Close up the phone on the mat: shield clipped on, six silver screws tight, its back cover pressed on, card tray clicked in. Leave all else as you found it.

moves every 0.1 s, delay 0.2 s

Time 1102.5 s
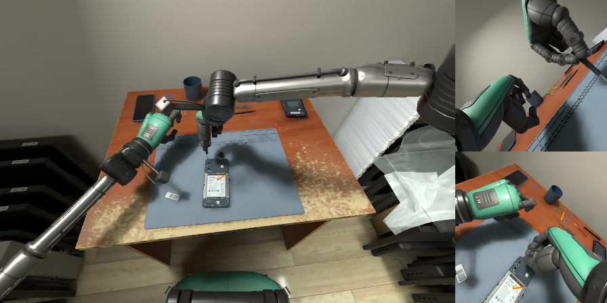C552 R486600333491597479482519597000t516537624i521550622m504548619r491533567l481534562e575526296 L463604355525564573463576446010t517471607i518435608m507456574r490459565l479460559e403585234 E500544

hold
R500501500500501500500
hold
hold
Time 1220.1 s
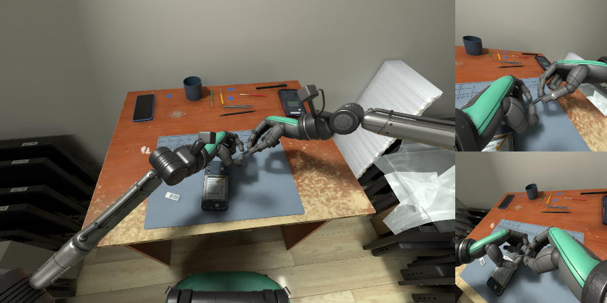C552 R518594326431565468477522595000t516537624i521550622m505550621r491533567l481534562e618537264 L514602325580560500500500400010t518471607i518437607m506456570r490458561l478460556e415591243 E500544

Rt496503500 Lm500500503r500500502
Rt496504499i500501500 Lt499499500r500500502
Rt496505499 Lr500500502l501500501
hold
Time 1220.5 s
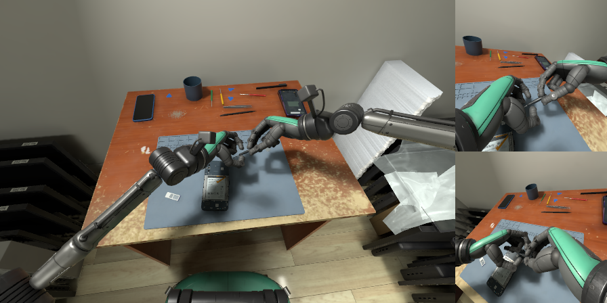C552 R518594326431565468477522595000t514536625i521550621m505550621r491533567l481534562e618537264 L514602325580560500500500400011t518471606i518435607m506457574r490458564l478460557e415591243 E500544

L500499500r500501501
L496496500r500501501l500501501
L492493500
L486489500r500501501
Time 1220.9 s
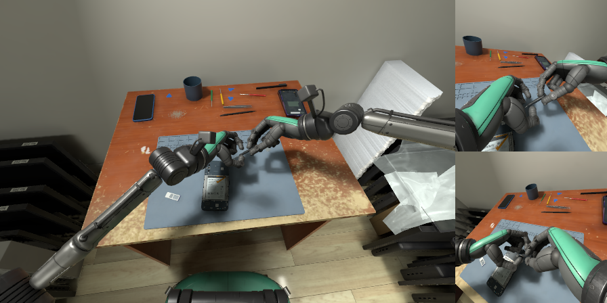C552 R518594326431565468477522595000t512537625i521550621m505550621r491533567l481534562e618537264 L513601325580560500500500400010t517471607i518435607m506457574r490459565l478460558e414591243 E500544

L483487500
L484488500l501500501
L489491499
L494495500
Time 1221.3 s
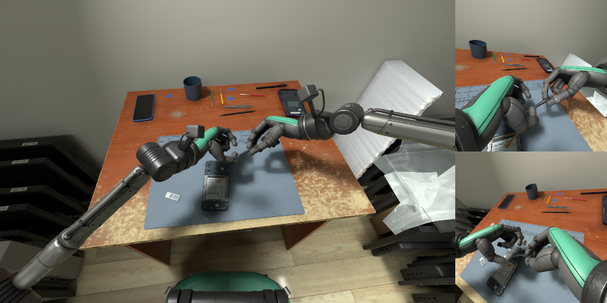C552 R518594326431565468477522595000t512537625i521551621m505550621r491533567l481534562e618537264 L507597325580560500500500400010t517471606i518435607m506457574r490460566l478461559e409588243 E500544

hold
hold
hold
L489497499
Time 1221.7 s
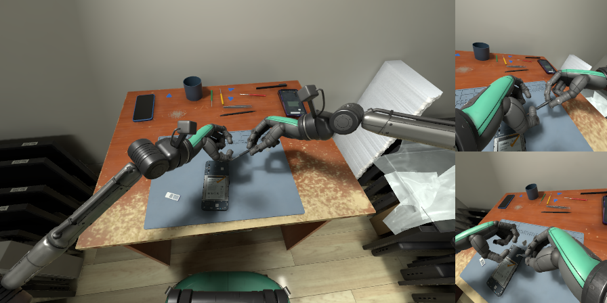C552 R518594326431565468477522595000t512537625i521551621m505550621r491533567l481534562e618537264 L506596325580561500500500400010t517471606i518435607m506457574r490460566l479461560e408587243 E500544

L477495500501500500500
L466495504505500503500
R499499500500500499500 L464497508510501507500
R497498500499502495500 L468499513516501511500
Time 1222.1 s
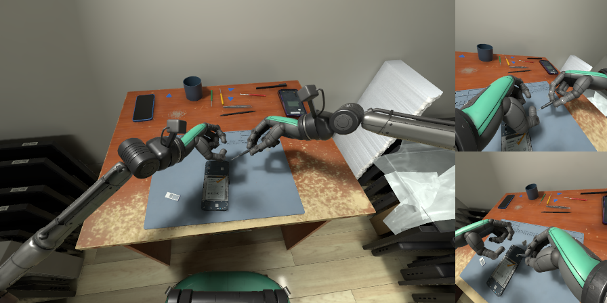C553 R517594326431565468477522595000t512537625i521551621m505550621r491533567l481534562e618537264 L498595326579562501500502400010t517471606i518435607m506457574r490460566l479461560e402584240 E500544

R493497501499504491500 L474502517520501514500
R488495502498508486500 L478503519522501516500
R485493503497511482500 L479504518522501517500
R483492503497513479500e477484530 L479504518522501516500
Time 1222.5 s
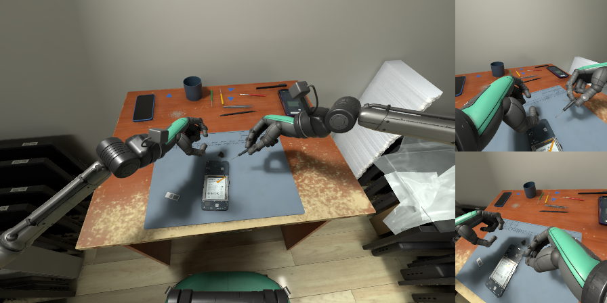C552 R515594326437572470484526595000t512537625i521551621m505550621r491533567l481534562e616534267 L486595333567572517495527404010t517471606i518435607m506457574r490460566l479461560e396579239 E500544

R482492504497513479500e470483534 L478505518522501516500
R482492504497513479500 L478505518522501516500
R483492504496513479500 L479506518522500516500
R482492503496513479500 L479505518522500516500
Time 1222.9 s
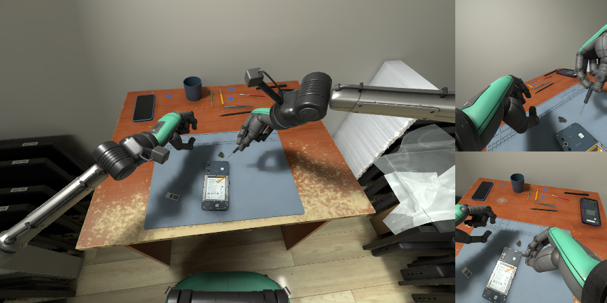C552 R510592328456586476510531595000t512537625i521551621m505550621r491533567l481534562e605528280 L477598341550577539484553416010t517471606i518435607m506457574r490460566l479461560e394578237 E500544

R482493503496512479500 L479506518522501516500
R482494503497512478500 L479507518522501516500
R482495503497510479500 L480509517521501514500
R483496502498500483500 L486513512515500511500
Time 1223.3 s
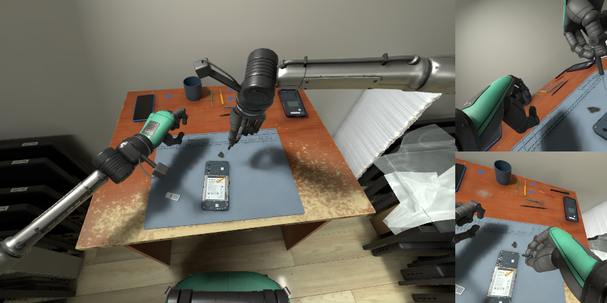C552 R503589330482596478538528588000t512537625i521551621m505550621r491533567l481534562e586522292 L467600350532569565467572439010t517471606i518435607m506457574r490460566l479461560e397581234 E500544

R485498502499487487500e468491508 L491514507509500507500
R487501501501470493500e489493502 L497510502
R488503500501457498500e506496498
R490505498501450500500e514503497
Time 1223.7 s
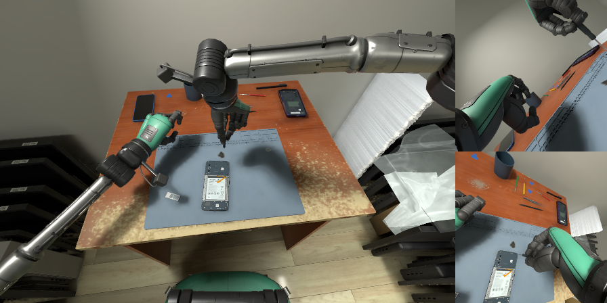C552 R498588331501597476526523594000t512537625i521551621m505550621r491533567l481534562e573519296 L464605353527564572461576448010t517471606i518435607m506457574r490460566l479461560e402585232 E500544

R490505498501448501500e517505496
R490505497500448501500e516505496
R491504497500449501500
R491504496500449501500
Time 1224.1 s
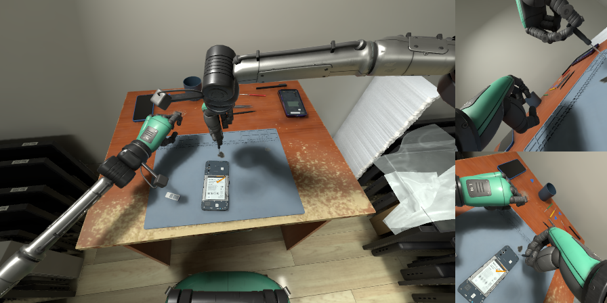C552 R494590330516597482459523588000t512537625i521551621m505550621r491533567l481534562e577520295 L463605353527564572461576447010t517471606i518435607m506457574r490460566l479461560e401585232 E500544

R492504497501449501500
R492505497501449501500
R493505497500449501500e497514501
R493505497500448501500e491515503
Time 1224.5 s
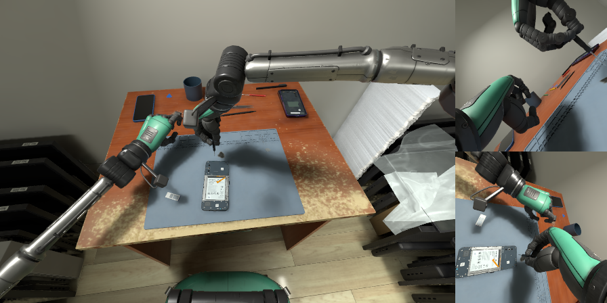C552 R491592329524597497412523541000t512537625i521551621m505550621r491533567l481534562e580525295 L464605353527564572461576447010t517471606i518435607m506457574r490460566l479461560e402585232 E500544

R493504497500448501500e488516503
R494505498501448501500e482517504
R496503498501448501500e479514504
R499502498501448500500e476511504
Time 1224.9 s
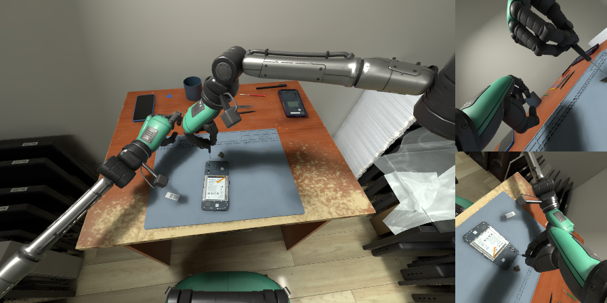C552 R488594329519597513406522473000t512537625i521551621m505550621r491533567l481534562e575531296 L463605353527564572461576447010t517471606i518435607m506457574r490460566l479461560e401585232 E500544

R502501499500449500500
R503500500500449500500
R503501500500450500500e474500502
R502500500501458500500
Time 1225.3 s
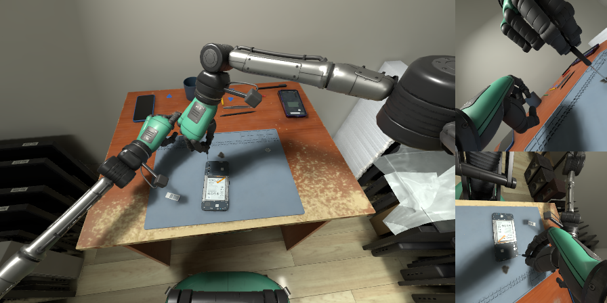C552 R488595329503597523454522414000t512537625i521551621m505550621r491533567l481534562e565535298 L463605353527564572461576447010t517471606i518435607m506457574r490460566l479461560e402585232 E500544

R502500500501470500500 L500499500
R501500501500485500500
R500502500500497500500
R500502500500505500500
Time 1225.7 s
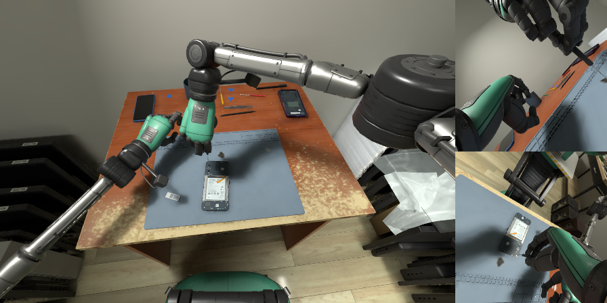C552 R488595329495597523487522403000t512537625i521551621m505550621r491533567l481534562e558535298 L464605353527564572461576447010t517471606i518435607m506457574r490460566l479461560e402585232 E500544

R500502500500507500500
R500501500500505500500
hold
hold
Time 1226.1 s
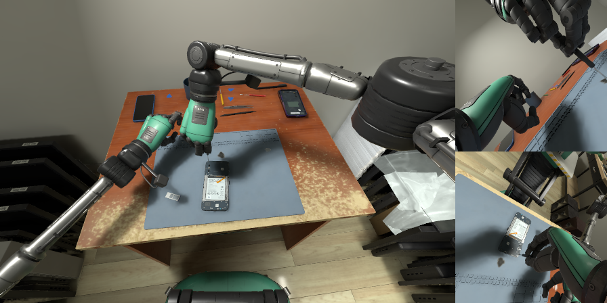C552 R488596329496597523481522404000t512537625i521551621m505550621r491533567l481534562e559535298 L464605353527564572461576447010t517471606i518435607m506457574r490460566l479461560e401585232 E500544

hold
R499501501501500499500
R499503501502501499500
R498504501502502499500
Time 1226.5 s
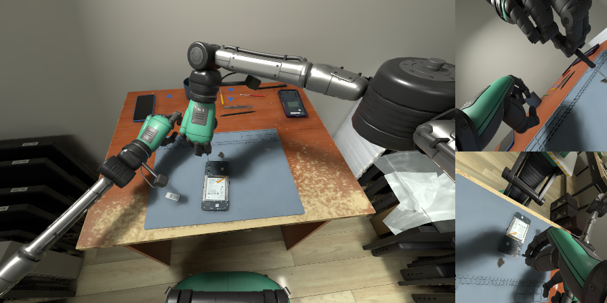C552 R488596329497597523480522404000t512537625i521551621m505550621r491533567l481534562e559535298 L464605353527564572461576447010t517471606i518435607m506457574r490460566l479461560e402585232 E500544

R499504500501504500500
R500503500501505500500
R501501500500505500500
hold
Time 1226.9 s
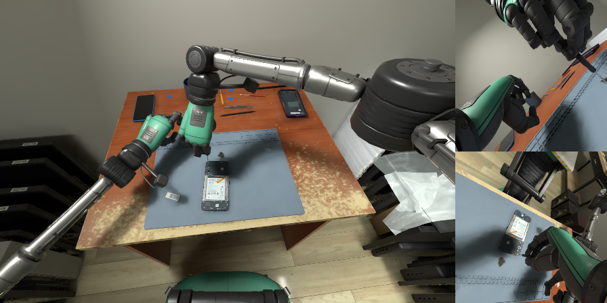C552 R488598330499597525476524406000t512537625i521551621m505550621r491533567l481534562e559536298 L464605353527564572461576447010t517471606i518435607m506457574r490460566l479461560e402585232 E500544

hold
hold
R500501499500501500500
R500501499500502500500
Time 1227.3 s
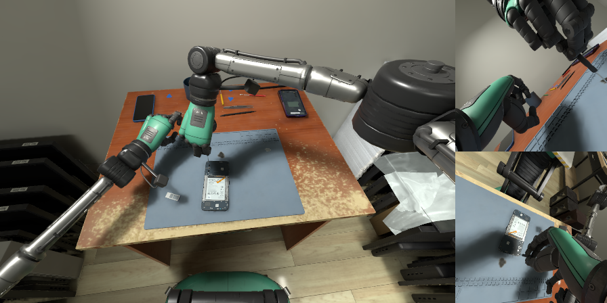C552 R488598330500597525474524407000t512537625i521551621m505550621r491533567l481534562e559536298 L463605353527564572461576447010t517471606i518435607m506457574r490460566l479461560e401585232 E500544

R500502500500503500500
R499501500500504500500
hold
hold
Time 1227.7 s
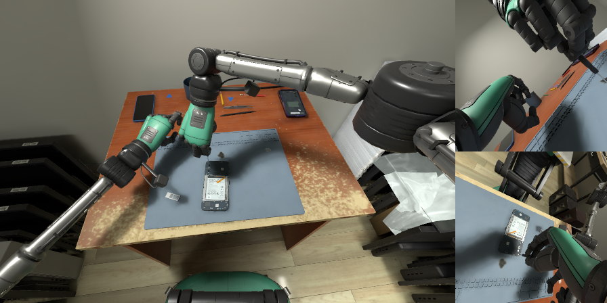C552 R488599330501597525470524408000t512537625i521551621m505550621r491533567l481534562e560537298 L463605353527564572461576447010t517471606i518435607m506457574r490460566l479461560e401585232 E500544

hold
R500500500500502500500e502496500
R500500500500504500500
hold
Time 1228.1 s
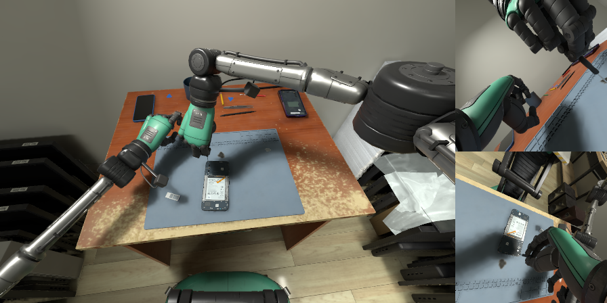C552 R488599330501597525469524408000t512537625i521551621m505550621r491533567l481534562e560536298 L464605353527564572461576447010t517471606i518435607m506457574r490460566l479461560e402585232 E500544

hold
R500499500500502500500
R500499500500504500500
hold
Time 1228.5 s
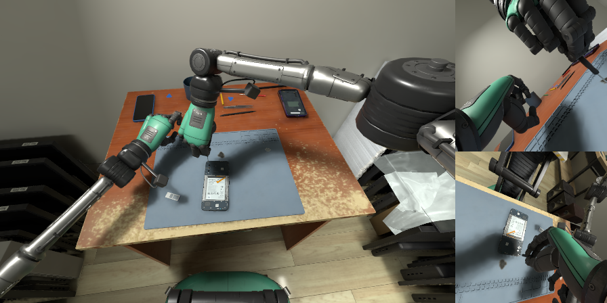C552 R488599330502597525464524410000t512537625i521551621m505550621r491533567l481534562e561536298 L463605353527564572461576447010t517471606i518435607m506457574r490460566l479461560e401585232 E500544

hold
hold
R500500499500502500500
R500500499500504500500
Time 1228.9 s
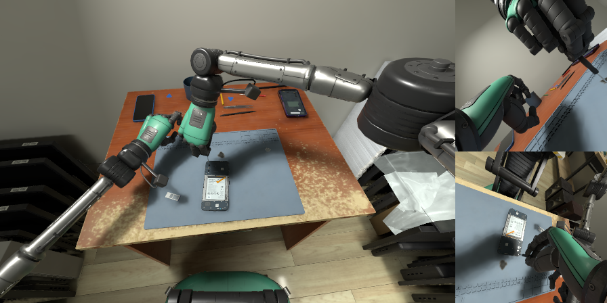C552 R488599330503597525463524410000t512537625i521551621m505550621r491533567l481534562e561536298 L463605353527564572461576447010t517471606i518435607m506457574r490460566l479461560e401585232 E500544

hold
hold
hold
R500500500500502500500
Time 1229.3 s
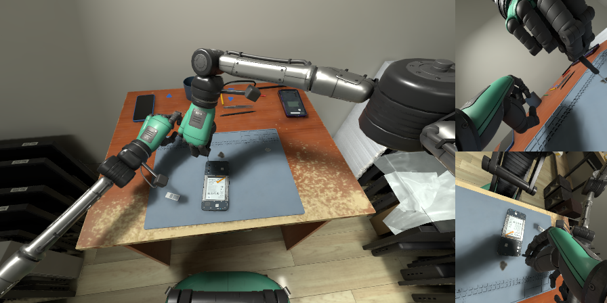C552 R488599329503597525460524412000t512537625i521551621m505550621r491533567l481534562e562536298 L464605353527564572461576447010t517471606i518435607m506457574r490460566l479461560e401585232 E500544

R500500500500504500500
hold
hold
hold
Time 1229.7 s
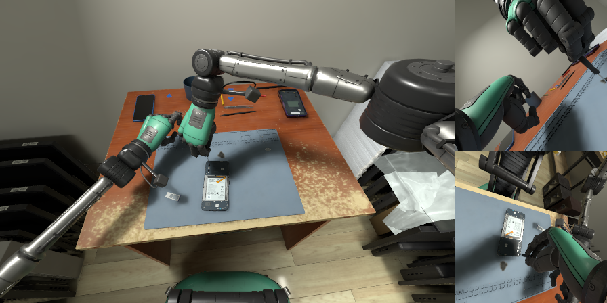C552 R488599329504597525457524413000t512537625i521551621m505550621r491533567l481534562e562536298 L464605353527564572461576447010t517471606i518435607m506457574r490460566l479461560e401585232 E500544

R499499500500502500500
R499499500500504500500
hold
hold
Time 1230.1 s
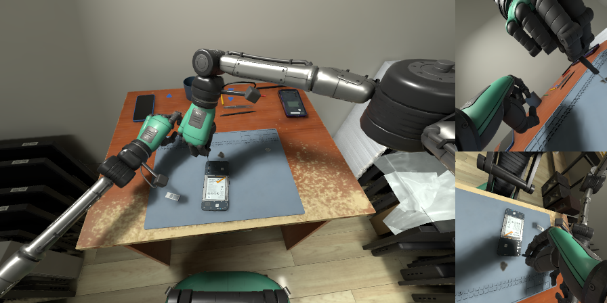C552 R488599330505597524454524414000t512537625i521551621m505550621r491533567l481534562e562536298 L464605353527564572461576447010t517471606i518435607m506457574r490460566l479461560e401585232 E500544

hold
R500500500500502500500
R500500500500504500500
hold
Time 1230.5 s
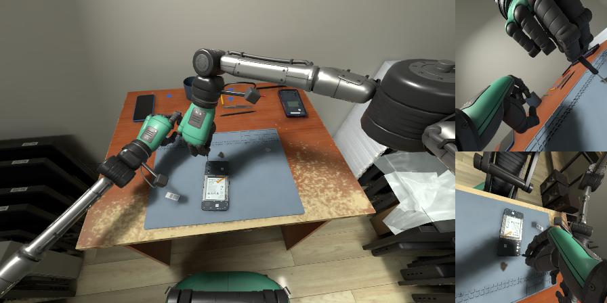C552 R488599330505597524453524415000t512537625i521551621m505550621r491533567l481534562e563536298 L463605353527564572461576447010t517471606i518435607m506457574r490460566l479461560e401585232 E500544

hold
hold
R500500499500502500500
R500499499500504500500
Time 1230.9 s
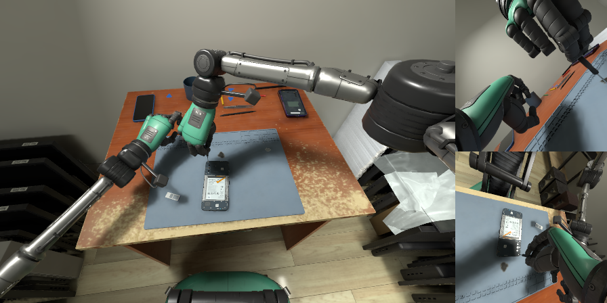C552 R488599330506597524451524416000t512537625i521551621m505550621r491533567l481534562e563536298 L463605353527564572461576447010t517471606i518435607m506457574r490460566l479461560e401585232 E500544

hold
R500499500
R500500500
hold
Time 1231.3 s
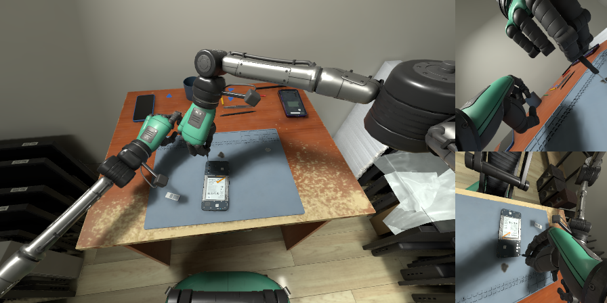C552 R488599329507597524448524418000t512537625i521551621m505550621r491533567l481534562e564536298 L464605353527564572461576447010t517471606i518435607m506457574r490460566l479461560e401585232 E500544

hold
R500500500500502500500
R500500500500503500500
R500500500500503500500
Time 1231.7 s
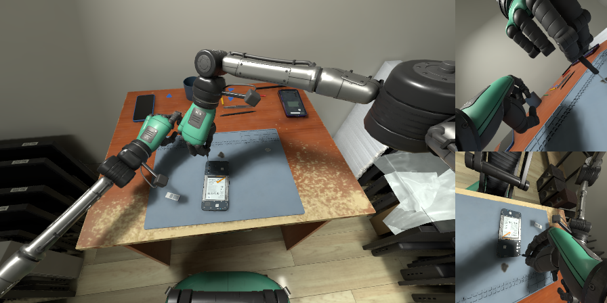C552 R488599329507597524447524419000t512537625i521551621m505550621r491533567l481534562e564536298 L464605353527564572461576447010t517471606i518435607m506457574r490460566l479461560e401585232 E500544

hold
hold
R500499500500502500500
R500499500500503500500
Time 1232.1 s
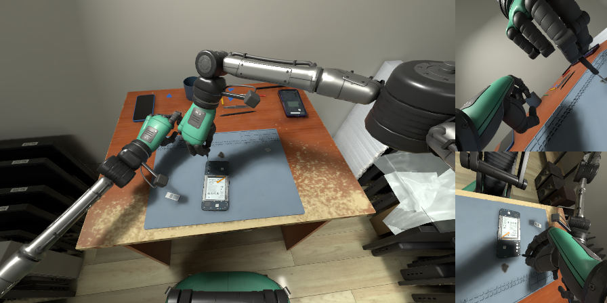C552 R488599330508597524445524420000t512537625i521551621m505550621r491533567l481534562e564536297 L463605353527564572461576447010t517471606i518435607m506457574r490460566l479461560e401585232 E500544

R500499500500503500500
hold
hold
R500500500500502500500
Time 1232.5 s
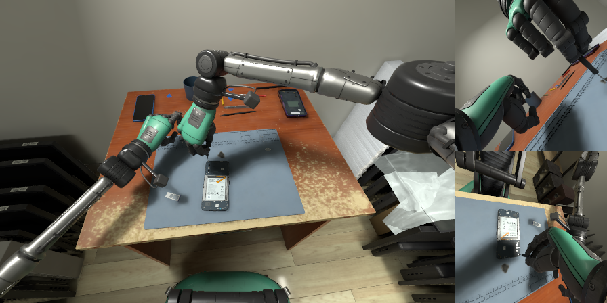C552 R488599329509597523442524422000t512537625i521551621m505550621r491533567l481534562e565536297 L464605353527564572461576447010t517471606i518435607m506457574r490460566l479461560e401585232 E500544

R500500500500504500500
hold
hold
hold
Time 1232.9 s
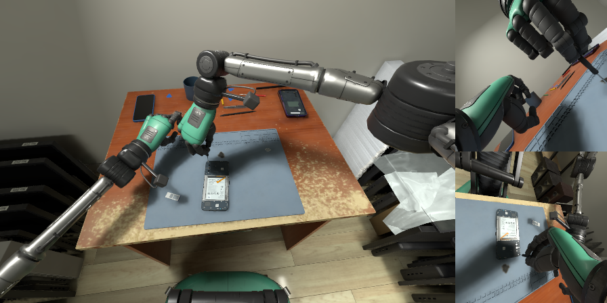C552 R488599330509597523439524424000t511537625i521551621m505550621r491533567l481534562e565536297 L464605353527564572461576447010t517471606i518435607m506457574r490460566l479461560e401585232 E500544

R500500499500502500500
R500500499500503500500
R500500500500503500500
hold
hold
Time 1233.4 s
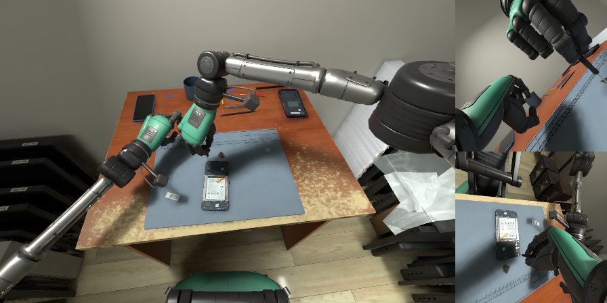C552 R488599329510597523437524426000t511537625i521551621m505550621r491533567l481534562e566536297 L464605353527564572461576447010t517471606i518435607m506457574r490460566l479461560e401585232 E500544

hold
hold
R500500499
hold
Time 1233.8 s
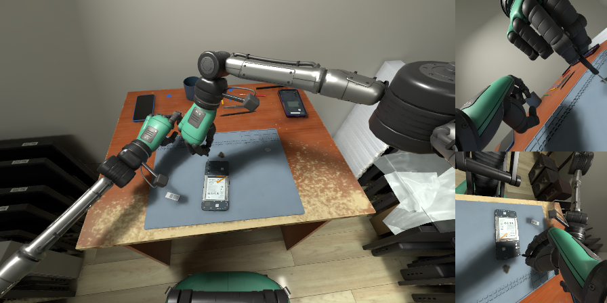C552 R488599330510597523437524426000t511537625i521551621m505550621r491533567l481534562e566536297 L464605353527564572461576447010t517471606i518435607m506457574r490460566l479461560e401585232 E500544

hold
hold
hold
hold
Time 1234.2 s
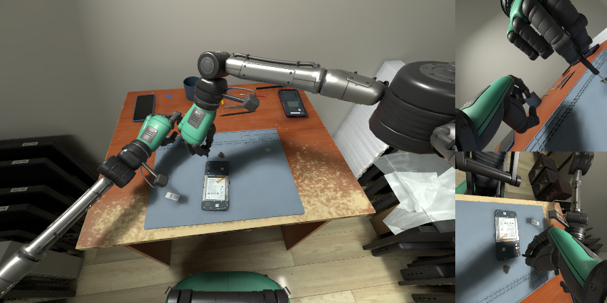C552 R488599329510597523437524426000t511537625i521551621m505550621r491533567l481534562e566536297 L463605353527564572461576447010t517471606i518435607m506457574r490460566l479461560e401585232 E500544

hold
hold
hold
hold
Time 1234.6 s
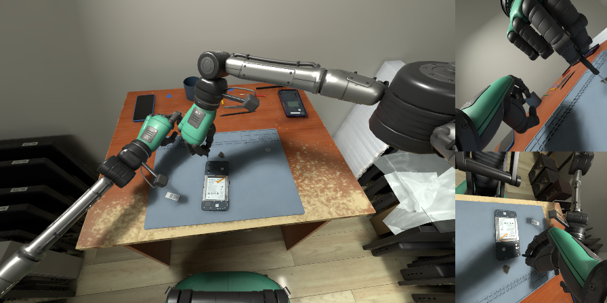C552 R488599329510597523437524426000t511537625i521551621m505550621r491533567l481534562e566536297 L464605353527564572461576447010t517471606i518435607m506457574r490460566l479461560e401585232 E500544

hold
hold
hold
hold
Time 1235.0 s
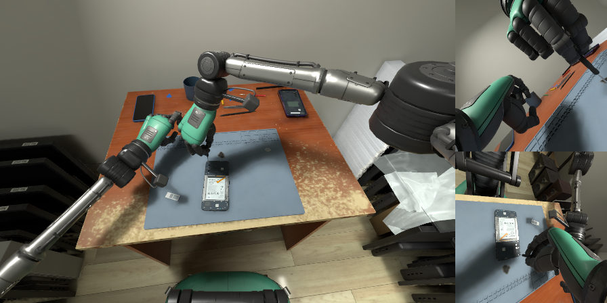C552 R488599329510597523437524426000t511537625i521551621m505550621r491533567l481534562e566536297 L464605353527564572461576447010t517471606i518435607m506457574r490460566l479461560e401585232 E500544

hold
hold
hold
R500499500
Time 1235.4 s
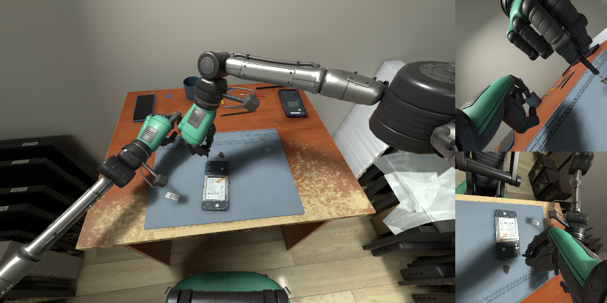C552 R488599329510597523437524426000t511537625i521551621m505550621r491533567l481534562e566536297 L464605353527564572461576447010t517471606i518435607m506457574r490460566l479461560e401585232 E500544

R500498500
R500498500500501500500
R500499500500502500500
R500500500500503500500
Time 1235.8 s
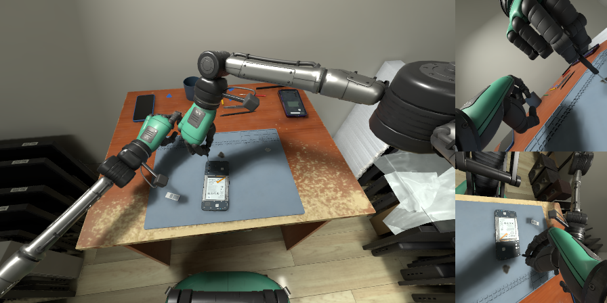C552 R488598329510597522436524427000t511537625i521551621m505550621r491533567l481534562e566536297 L463605353527564572461576447010t517471606i518435607m506457574r490460566l479461560e401585232 E500544

R500501500500504500500
hold
hold
hold
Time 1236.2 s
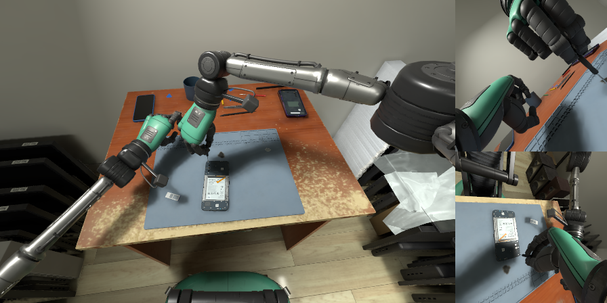C552 R487599329511597522433524429000t511537625i521551621m505550621r491533567l481534562e566536297 L464605353527564572461576447010t517471606i518435607m506457574r490460566l479461560e401585232 E500544

R500499500500502500500e501496500
R500499500500504500500
hold
hold
hold
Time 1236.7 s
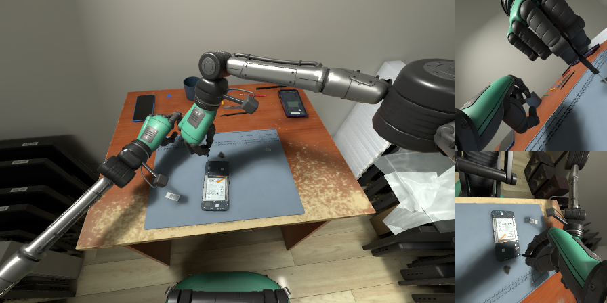C552 R487599329512597522431524432000t511537625i521551621m505550621r491533567l481534562e567535297 L463605353527564572461576447010t517471606i518435607m506457574r490460566l479461560e402585232 E500544

R500500500500502500500
R500500499500504500500
hold
hold
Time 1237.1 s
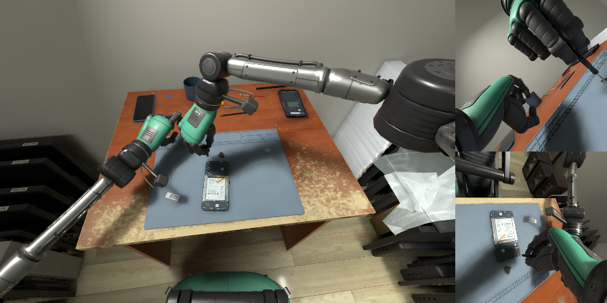C552 R488599329513597521429524434000t511537625i521551621m505550621r491533567l481534562e567536297 L464605353527564572461576447010t517471606i518435607m506457574r490460566l479461560e402585232 E500544

hold
R499499500500502500500
R499499500500504500500
hold
hold
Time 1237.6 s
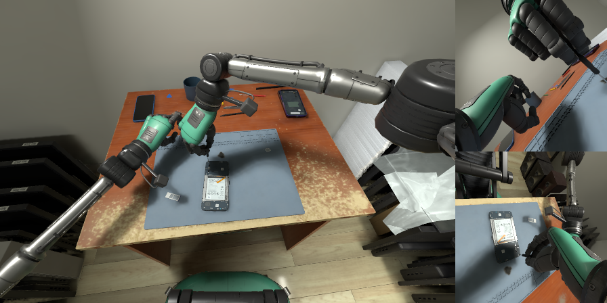C552 R487599329513597521427524436000t511537625i521551621m505550621r491533567l481534562e568535297 L464605353527564572461576447010t517471606i518435607m506457574r490460566l479461560e402585232 E500544

hold
R500500500500501499500
hold
R500498500500498500500
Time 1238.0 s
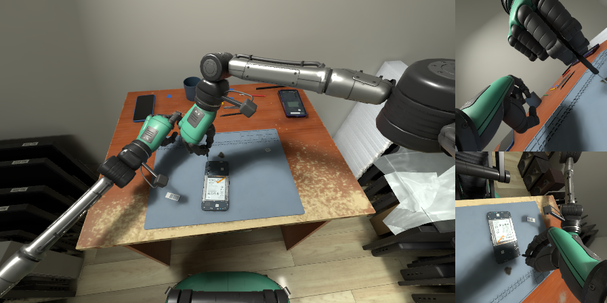C552 R487599329514597520426524438000t511537625i521551621m505550621r491533567l481534562e568535297 L463605353527564572461576447010t517471606i518435607m506457574r490460566l479461560e402585232 E500544

R501498500500492501500
R501498500500484500500
R502499500500476500500
R502499500500467500500e484499502
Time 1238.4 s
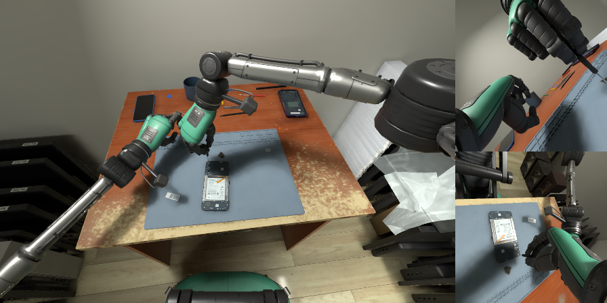C552 R488598329512597522433524430000t511537625i521551621m505550621r491533567l481534562e566536297 L464605353527564572461576447010t517471606i518435607m506457574r490460566l479461560e402585233 E500544

R502500500500460500500
R502500500501462500500
R502499500501470500500
R502500500500485500500
